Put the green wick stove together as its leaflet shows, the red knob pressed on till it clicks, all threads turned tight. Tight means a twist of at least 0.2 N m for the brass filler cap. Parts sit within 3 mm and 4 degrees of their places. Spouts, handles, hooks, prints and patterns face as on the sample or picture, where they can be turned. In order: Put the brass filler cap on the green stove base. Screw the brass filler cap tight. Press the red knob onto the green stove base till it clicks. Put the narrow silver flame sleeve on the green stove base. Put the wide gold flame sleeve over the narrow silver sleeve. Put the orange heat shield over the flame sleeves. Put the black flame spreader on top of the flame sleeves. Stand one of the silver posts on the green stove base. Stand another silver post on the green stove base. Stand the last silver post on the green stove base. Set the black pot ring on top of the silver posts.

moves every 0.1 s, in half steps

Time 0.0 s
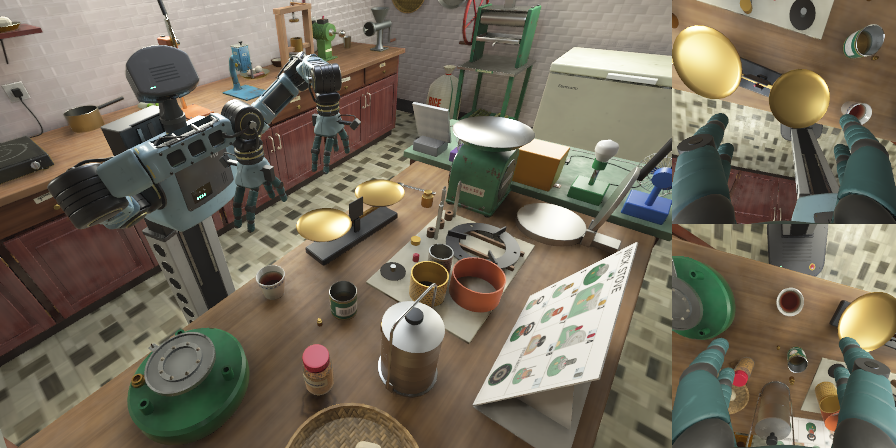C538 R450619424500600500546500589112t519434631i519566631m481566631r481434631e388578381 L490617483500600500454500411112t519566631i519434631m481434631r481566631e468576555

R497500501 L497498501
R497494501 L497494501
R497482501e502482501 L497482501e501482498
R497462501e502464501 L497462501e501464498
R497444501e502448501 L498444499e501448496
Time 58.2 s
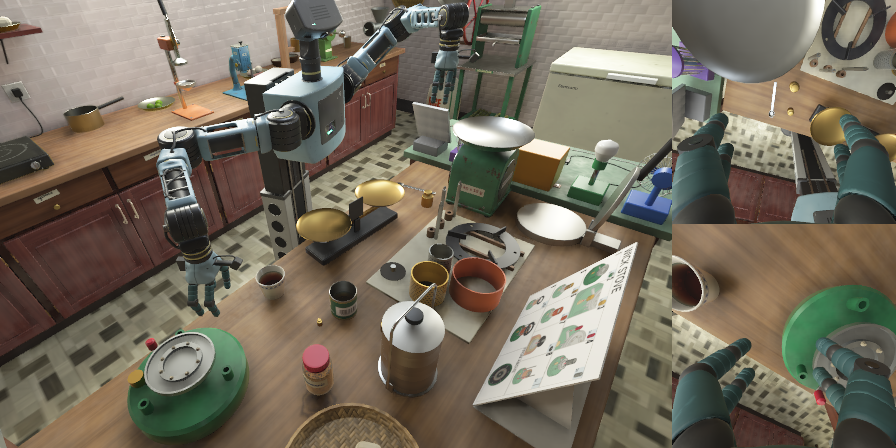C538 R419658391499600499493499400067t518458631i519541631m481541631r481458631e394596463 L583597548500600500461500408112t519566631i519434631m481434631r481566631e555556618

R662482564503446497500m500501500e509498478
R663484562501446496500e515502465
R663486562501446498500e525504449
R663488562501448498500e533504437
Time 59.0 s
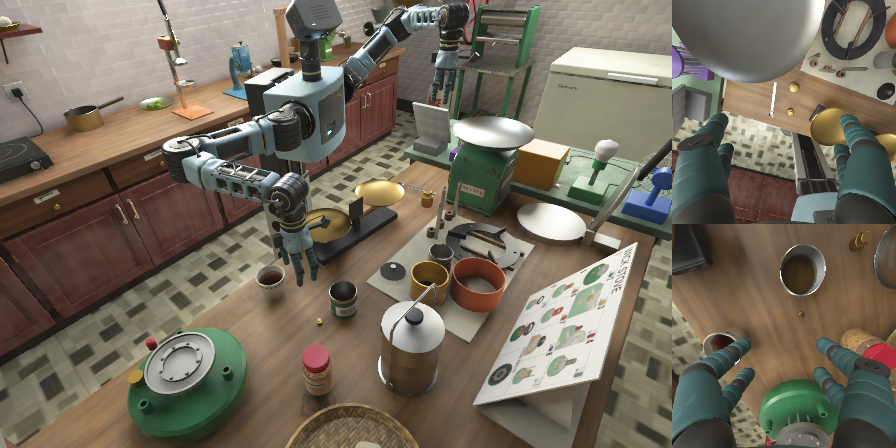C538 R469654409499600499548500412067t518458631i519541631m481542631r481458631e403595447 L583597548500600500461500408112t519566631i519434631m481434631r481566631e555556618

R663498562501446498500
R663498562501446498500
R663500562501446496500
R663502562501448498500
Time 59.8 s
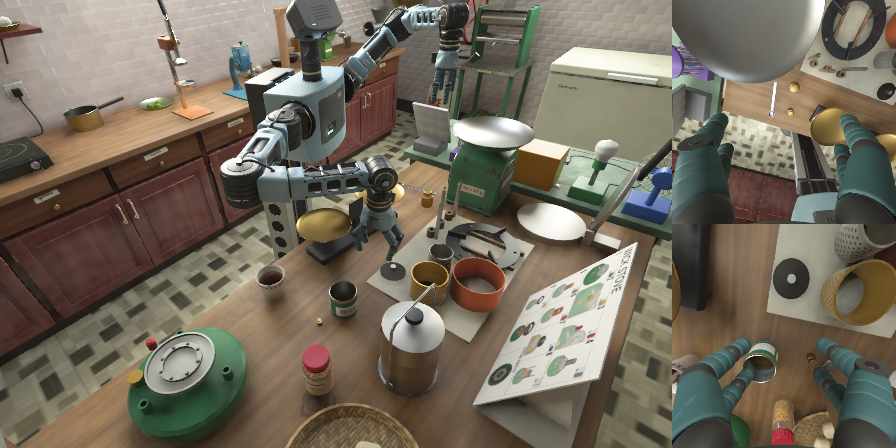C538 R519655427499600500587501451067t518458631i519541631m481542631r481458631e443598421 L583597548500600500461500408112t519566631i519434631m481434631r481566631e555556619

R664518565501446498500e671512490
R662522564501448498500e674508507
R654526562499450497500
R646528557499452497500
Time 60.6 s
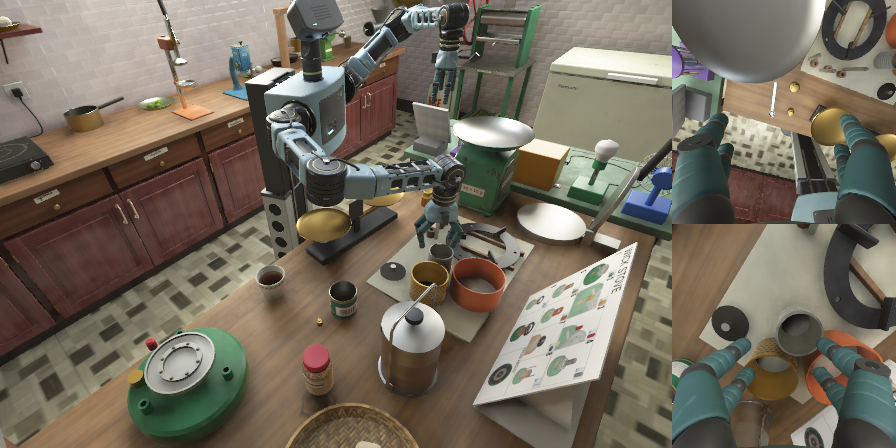C538 R564665443499600500600501499067t518458631i519541631m481542631r481458631e488602426 L583597549500600500461500408112t519566631i519434631m481434631r481566631e555556619

R545546518
R525540512
R511528506499496497500
hold
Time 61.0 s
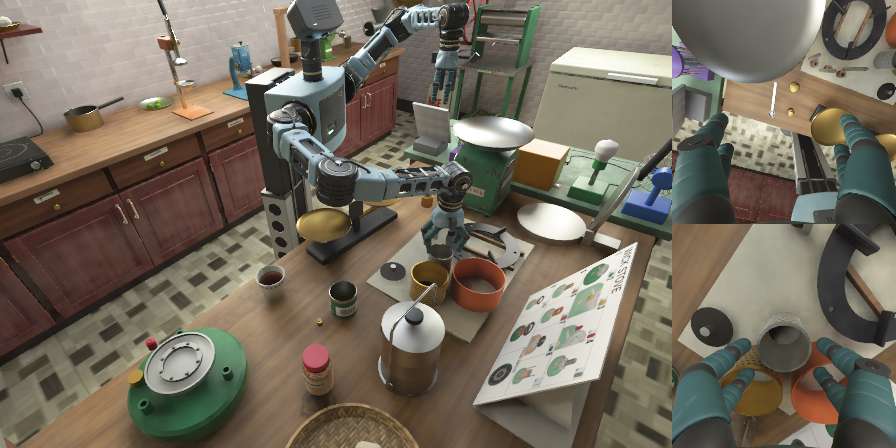C538 R568671445499600500600501504067t518458631i519541631m481542631r481458631e494605430 L583597549500600500461500408112t519566631i519434631m481434631r481566631e555556619

hold
hold
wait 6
R496504501
R495512503
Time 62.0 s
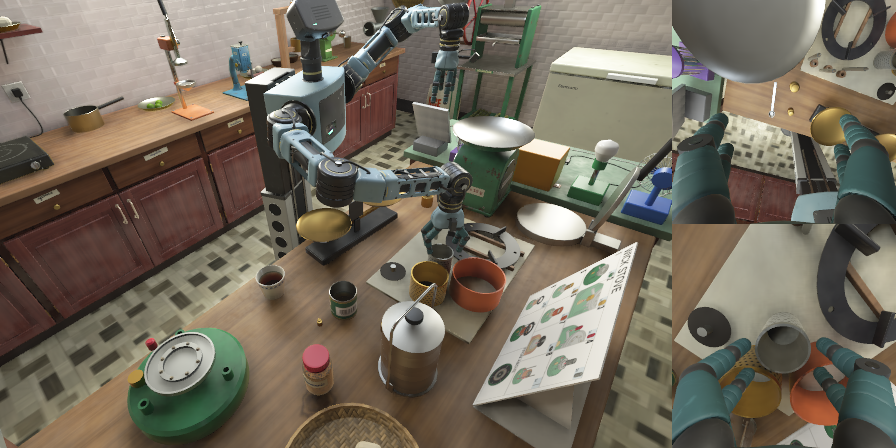C538 R568672445500600500600500504067t518458631i519541631m481542631r481458631e494605430 L583597549500600500461500408112t519566631i519434631m481434631r481566631e555556619

R495522503
R495528503
R497532501
R497534501
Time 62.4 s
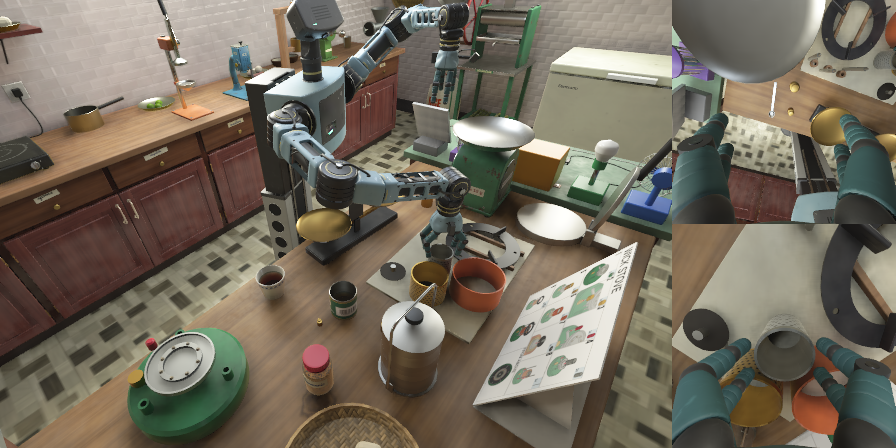C538 R568676445500600500600500504067t518458631i519541631m481542631r481458631e494607430 L583597549500600500461500408112t519566631i519434631m481434631r481566631e555556619

R498530499e504510506
R497526501t500505500i500495500m500495500r500505500e506508506
R497518501e505502504
Rt500505500i500495500r500505500
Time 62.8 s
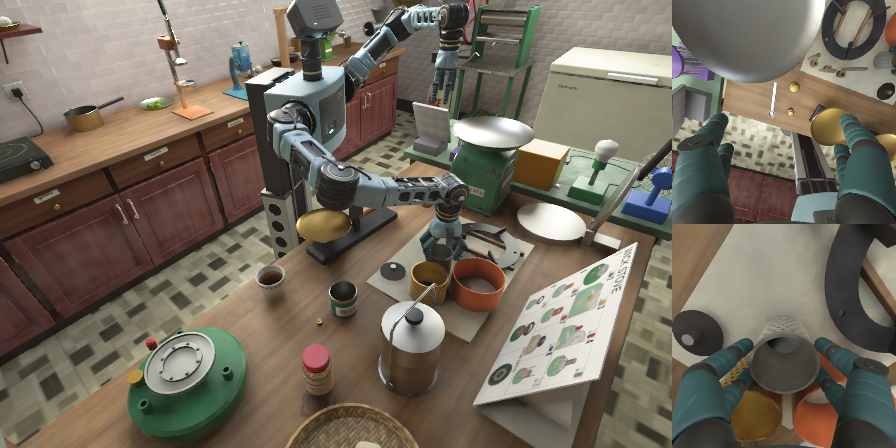C538 R568680445500600500600500504063t518461631i519540631m481540631r481460631e494608431 L583597549500600500461500408112t519566631i519434631m481434631r481566631e555555619

R497504501t500505500i500495500m500495500r500505500
Rt501500500i500500499m500500499r500505500
R498500499500498500500t500504499i500493499m500493499r500507499
Rt500509499i500484498m500484498r500514498
Rt500514498i500477496m500477496r500520496
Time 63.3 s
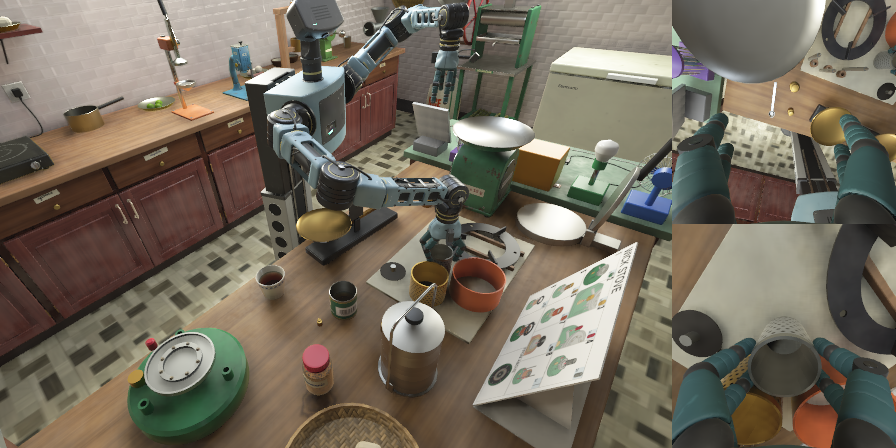C538 R568681445500600500600500505056t519464631i519537631m481537631r481464631e495608431 L583597549500600500461500408112t519566631i519434631m481434631r481566631e555556619

R497500501m500479496r500520496
Ri500480496
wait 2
R497488501
R497470501
R500438500
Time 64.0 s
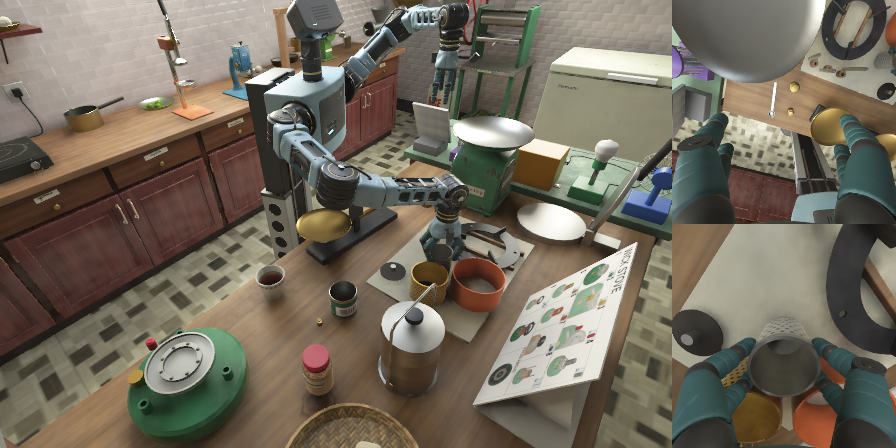C538 R568680445500600500600500505055t519465631i519536631m481535631r481464631e494608431 L583597549500600500461500408112t519566631i519434631m481434631r481566631e555556619

R496410499
R487390494
R470382488
R438384470
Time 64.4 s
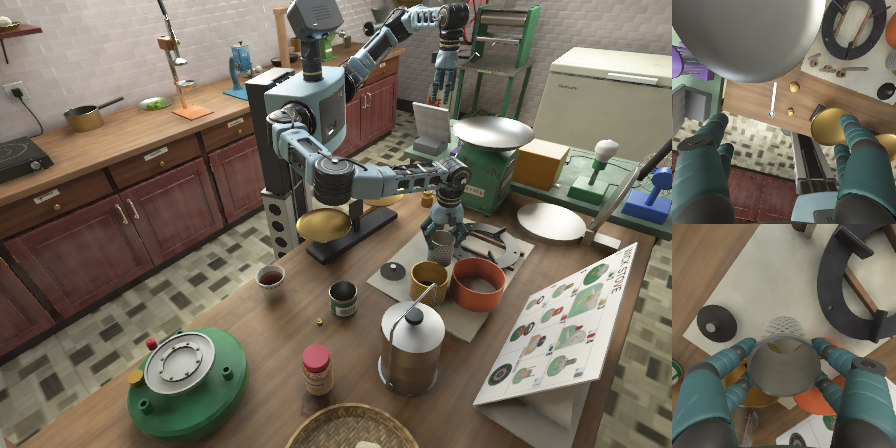C538 R567665445500600500600500505055t519465631i519536631m481535631r481464631e492603428 L583597549500600500461500408112t519566631i519434631m481434631r481566631e555556619

R405394451502498501500e409458456
R375410437e378466455
R356426427e362474460
R346442423499498502500e350484471
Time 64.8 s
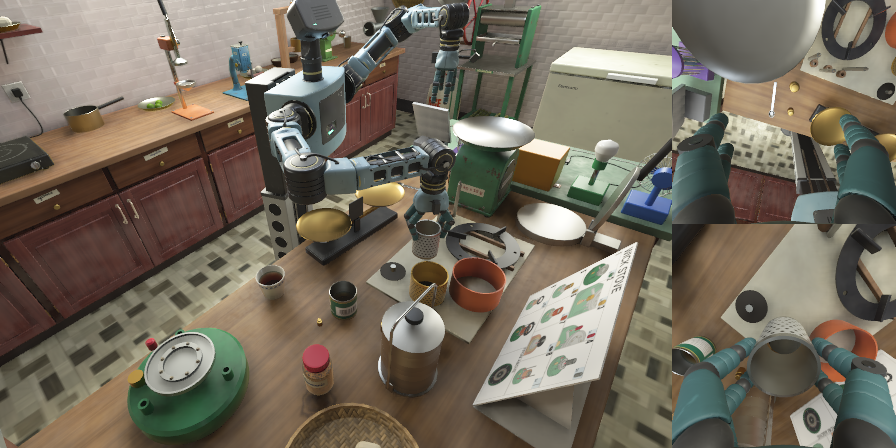C538 R551650436501600500600499506055t519465631i519536631m481535631r481464631e475597421 L583597549500600500461500408112t519566631i519434631m481434631r481566631e555556619

R341452420499498502500e345490484
R339462419e343494498
R339468419501498503500
R336472420
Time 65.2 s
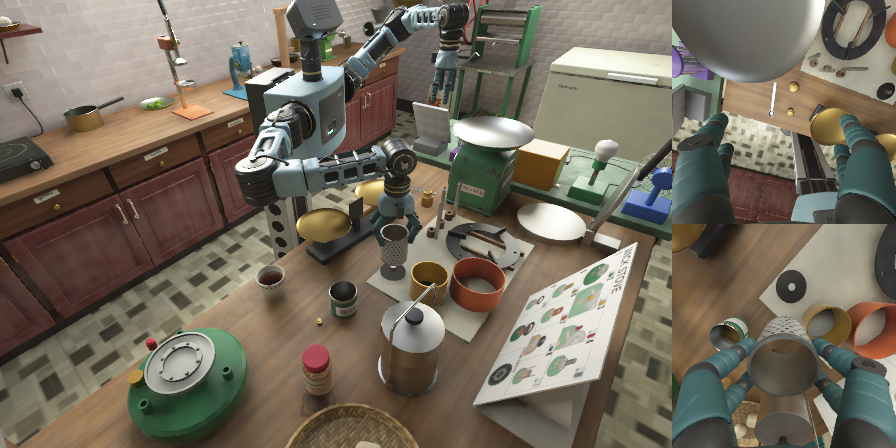C538 R530644425501600500600499507055t519465631i519536631m481535631r481464631e450596420 L583597549500600500461500408112t519566631i519434631m481434631r481566631e555556619

R337476419501498503500
R335480418499498504500
R335484418e373508556
R335488420499498504500e384510562
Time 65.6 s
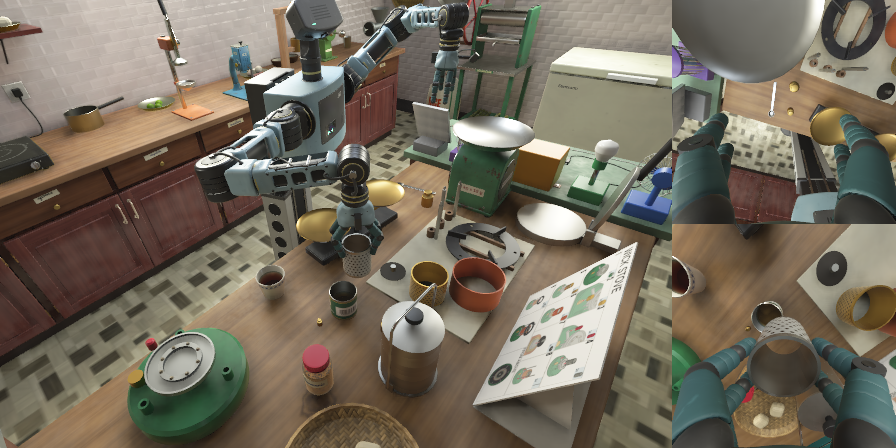C538 R502640410501600500600499508055t519465631i519536631m481535631r481464631e427596426 L583597548500600500461500408112t519566631i519434631m481434631r481566631e555556619

R335492420499498502500e401514567
R335494420e412514566
R335496418499498502500
R335498418
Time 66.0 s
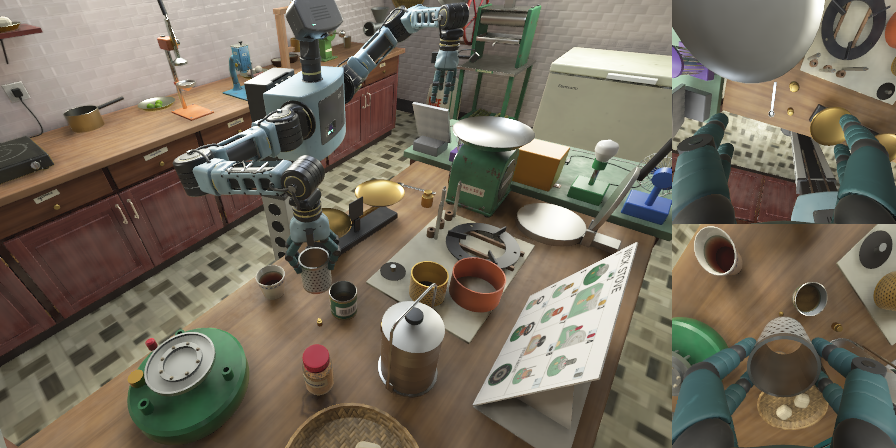C538 R477639397501600500600499509055t519465631i519536631m481535631r481464631e412598437 L583597548500600500461500408112t519566631i519434631m481434631r481566631e555556618

R333502417499498502500
R333504419499498502500
R333506419t499513498i501480496m501481496r501520496e474500529
R335510420499498502500i501480496m501481496r501520496e483502522
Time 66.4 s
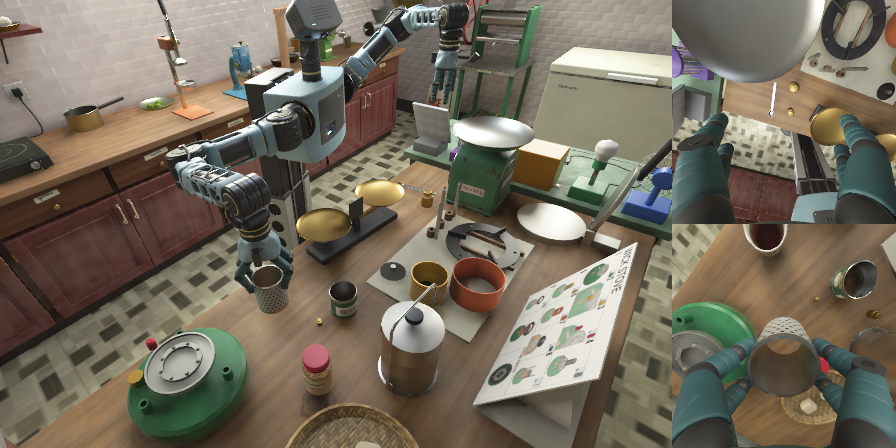C538 R452640384501600501599499511055t519465631i519536631m481535631r481464631e406598444 L583597548500600500461500408112t519566631i519434631m481434631r481566631e555556618

R336512420i501480496m501480496r501520496e493500510
R343516425497498501500i501480496m501480496r501520496e501496498
R352518430497498503500i501480496m501480496r501520496e511498487
R367522437497498503500i501480496m501480496r501520496
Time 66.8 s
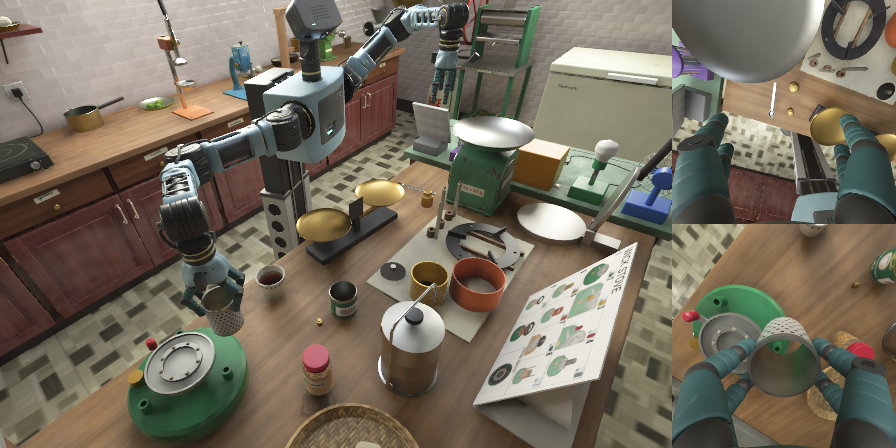C538 R431642374501600501599498512055t519465631i519536631m481535631r481464631e405598444 L583597548500600500461500408112t519566631i519434631m481434631r481566631e555556618

R382524443497498503500i501480496m501480496r501520496
R398526451i501480496m501480496r501520496
R412526459i501480496m501480496r501520496
R428528469i501480496m501480496r501520496
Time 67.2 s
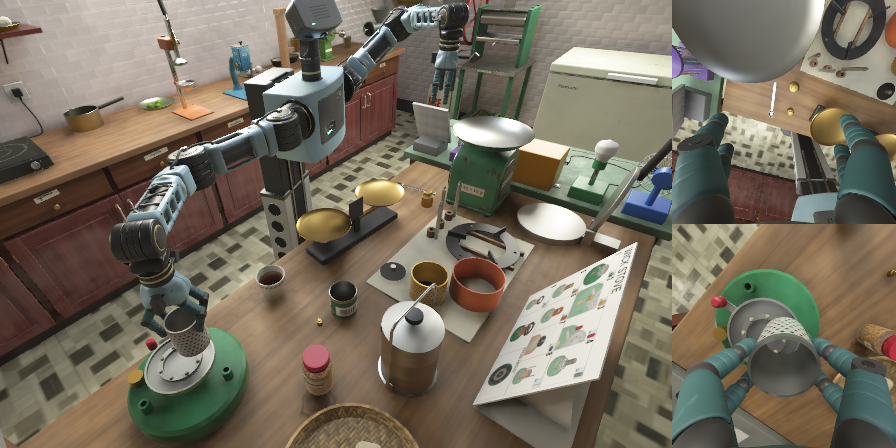C538 R412646364501600501599499513055t519465631i519536631m481535631r481464631e409598440 L583597548500600500461500408112t519566631i519434631m481434631r481566631e555556619

R443530475i501480496m501480496r501520496
R461530483i501480496m501480496r501520496
R473530491i501480496m501480496r501520496
R487520496i501480496m501480496r501520496
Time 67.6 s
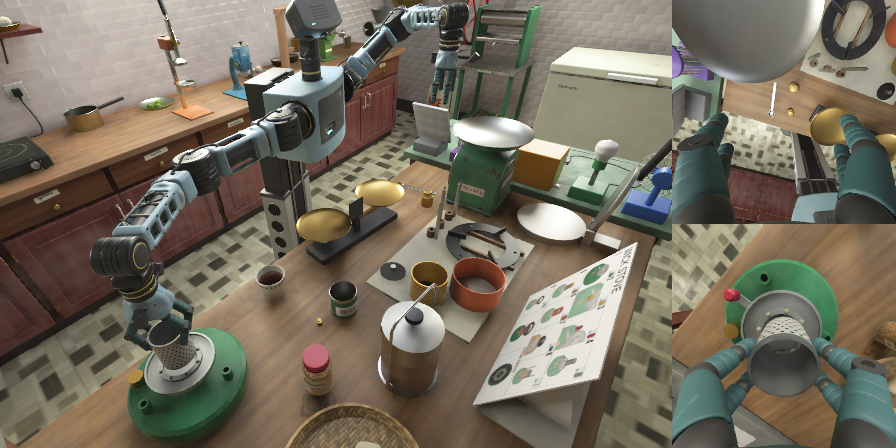C538 R405651360501600500599499513055t519465631i519536631m481535631r481464631e413598436 L583597548500600500461500408112t519566631i519434631m481434631r481566631e555556619

Ri501480496m501480496r501520496
Ri501480496m501480496r501520496
Ri501480496m501480496r501520496
Ri501480496m501480496r501520496
Ri501480496m501480496r501520496
R499498504500498500500i501480497m501480497r501520496
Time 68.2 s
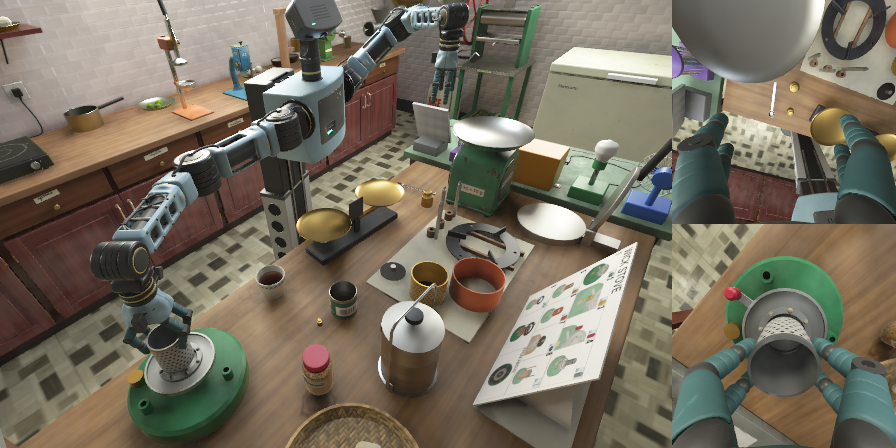C538 R404653360500600500599500513055t519465631i519536631m481535631r481464631e413599436 L583597548500600500461500408112t519566631i519434631m481434631r481566631e555556619

Ri501480497m502480497r501520496
Ri502480496m502480496r502520496
Ri502480496m502480496r502520496
Ri502480496m502480496r502520496
Ri502480496m502480496r502520496
Ri502480496m502480496r502520496
Ri502480496m502480496r502520496
Ri502480496m502480496r502520496
Ri502480496m502480496r502520496
Ri502480496m502480496r502520496
Ri502480496m502480496r502520496
Ri502480496m502480496r502520496
R501498504i502480496m502480496r502520496
Ri502480496m502480496r502520496
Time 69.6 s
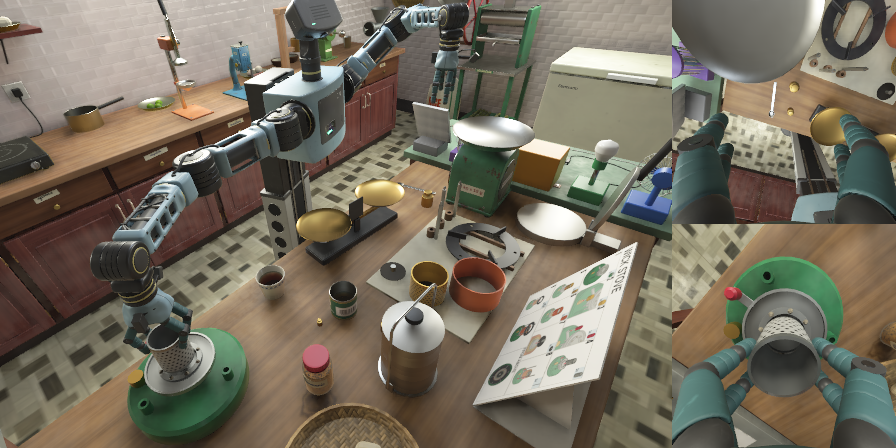C538 R404653360500600500599500513055t519465631i519536631m481536631r481465631e413599436 L583597548500600500461500408112t519566631i519434631m481434631r481566631e555556619

Ri502480496m502480496r502520496
Ri502480496m502480496r502520496
Ri502480496m502480496r502520496
Ri502480496m502480496r502520496
Ri502480496m502480496r502520496
R499498504i502480496m502480496r502520496
R499502504i502480496m502480496r502520496
R501504504i502480496m502480496r502520496
R501508504i502480496m502480496r502520496
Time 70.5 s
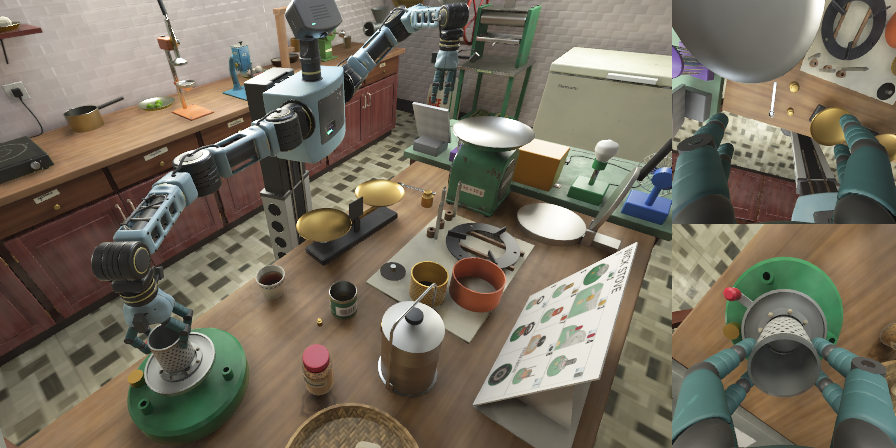C538 R404653360500600500599500513055t519465631i519536631m481536631r481465631e413599436 L583597548500600500461500408112t519566631i519434631m481434631r481566631e555556619

R501508504i502480496m502480496r502520496
R499510504i502480496m502480496r502520496
R499510504i502480496m502480496r502520496
R499510504i502480496m502480496r502520496
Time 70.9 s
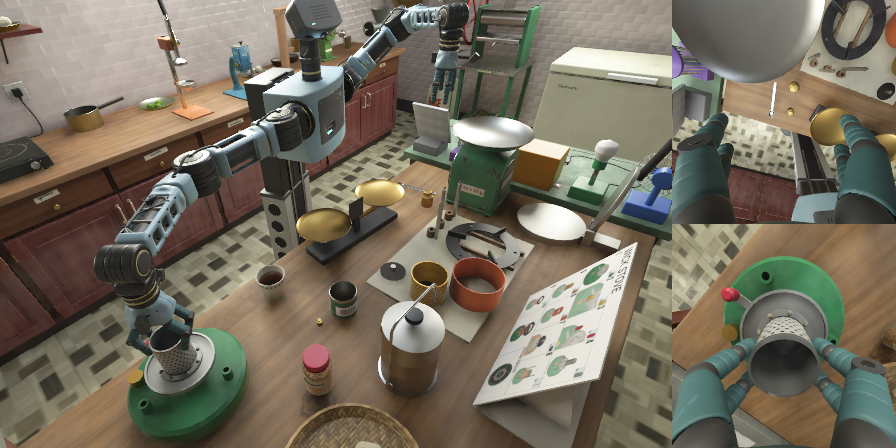C538 R405655360500600500599500513055t519465631i519536631m481536631r481465631e413599436 L583597548500600500461500408112t519566631i519434631m481434631r481566631e555556619

R499510504i502480496m502480496r502520496
R499510502i502480496m502480496r502520496
R499510502i502480496m502480496r502520496
Ri502480496m502480496r502520496
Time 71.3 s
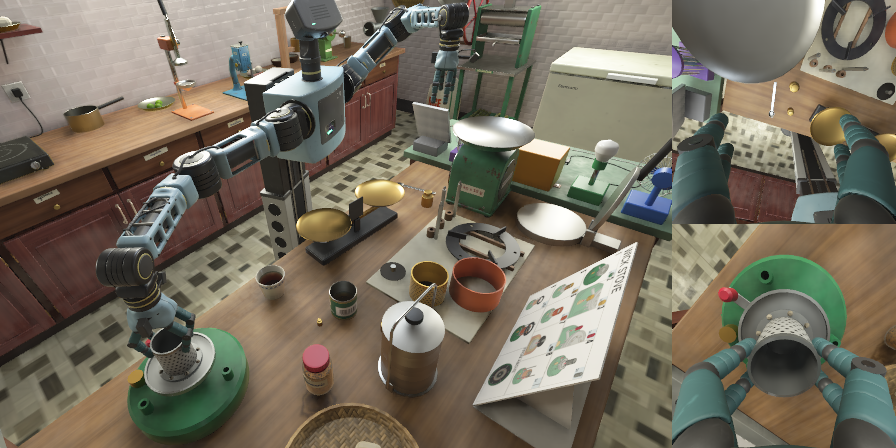C538 R405657360500600500599500513055t519465631i519536631m481536631r481465631e413600436 L583597548500600500461500408112t519566631i519434631m481434631r481566631e555556619

R499504504i502480496m502480496r502520496
R499500504i502480496m502480496r502520496
Ri502480496m502480496r502520496
Ri502480496m502480496r502520496
Ri502480496m502480496r502520496
Rt499509499i502485498m502485498r501515498
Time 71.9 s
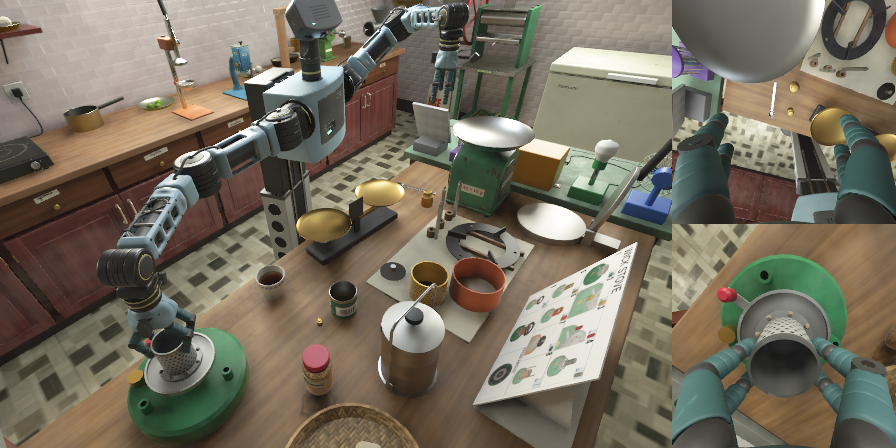C538 R405657360500600500599500513055t519465631i519536631m481536631r481465631e413600436 L583597549500600500461500408112t519566631i519434631m481434631r481566631e555556618

R499500502500502500500t500503500i501495500m501495500r501505500
R499498502t500499500i500501500m500501500r500499500
Rt500497500i500503500m500503500r500497500
R499494504t500499500i500501500m500501500r500499500
R499482504t500498500i500502500m500502500r500498500
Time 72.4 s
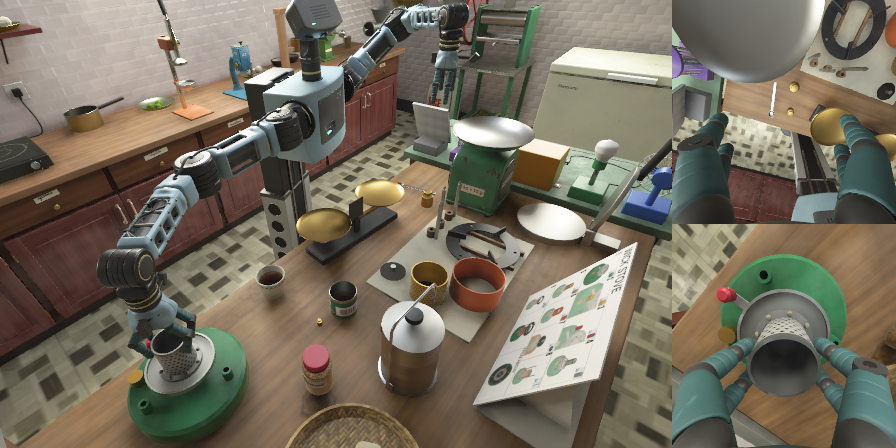C538 R405657360500600500599500513060t519462631i519538631m481538631r481462631e413600436 L583597548500600500461500408112t519566631i519434631m481434631r481566631e555556618

R504466506t500491500i500509500m500509500r500491500
R525444514500496500500t500479500i500521500m500521500r500479500
R553426525500490500500t500478500i500523500m500523500r500477500
R592424542500482500500
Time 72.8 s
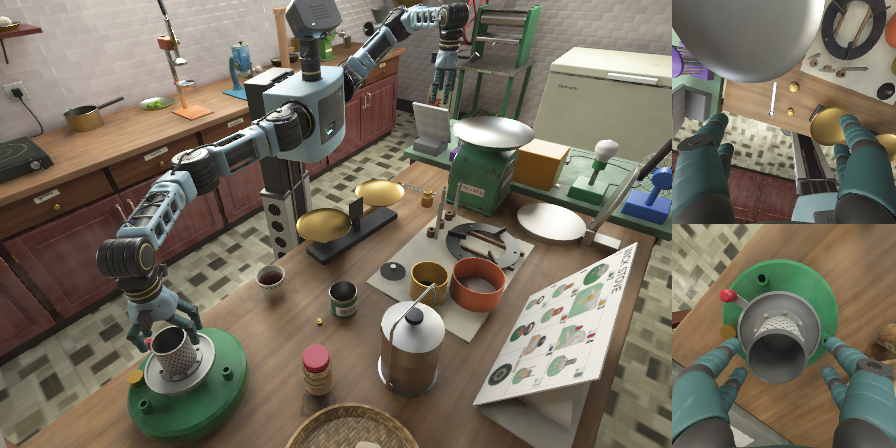C538 R408650361500600500599500514095t519443631i519555632m481555632r481445632e411598438 L583597548500600500461500408112t519566631i519434631m481434631r481566631e555556619

R627432557500476500500
R652450570500472500500t500498500
R667466576500470500500
R672482580501468498500
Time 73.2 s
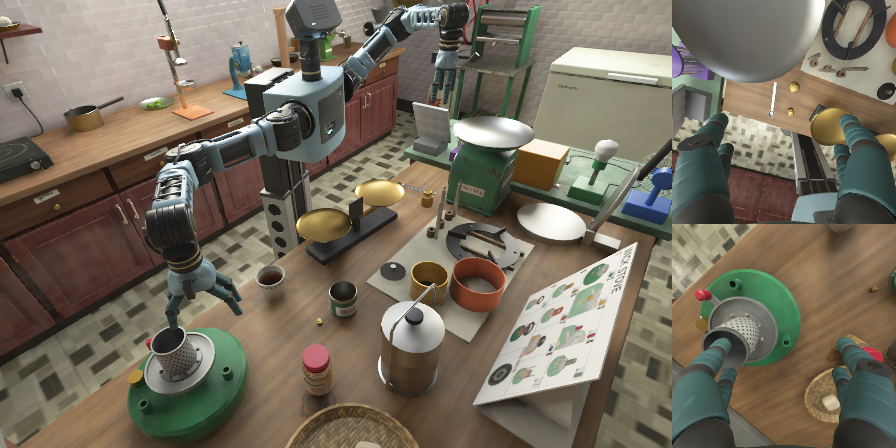C538 R426642369499600499597501525110t519437631i519563631m481563631r481437631e406597443 L583597549500600500461500408112t519566631i519434631m481434631r481566631e555556618

R674494581503466499500e509508490
R676502581503466497500e522508476
R676510579503466499500e531510468
R676514579503468497500
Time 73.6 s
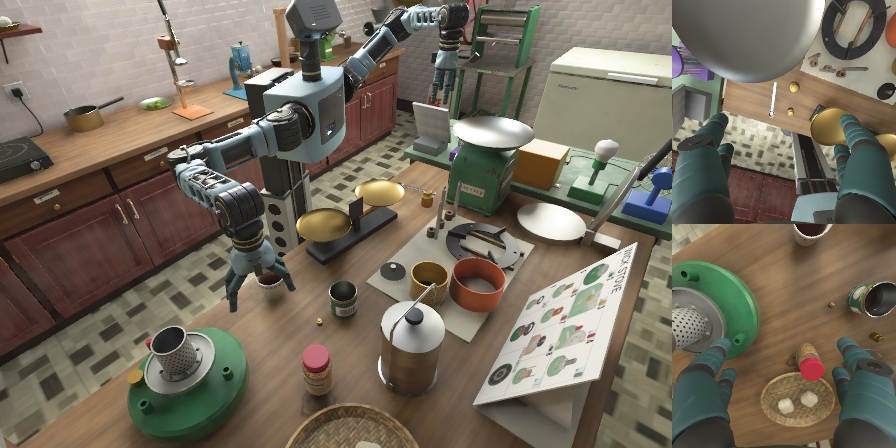C538 R456641381499600499590501544110t519437631i519563631m481563631r481437631e408598440 L583597548500600500461500408112t519566631i519434631m481434631r481566631e555556618

R676518581503468499500
R674522581503468499500
R674526581501466498500
R674532581501466496500
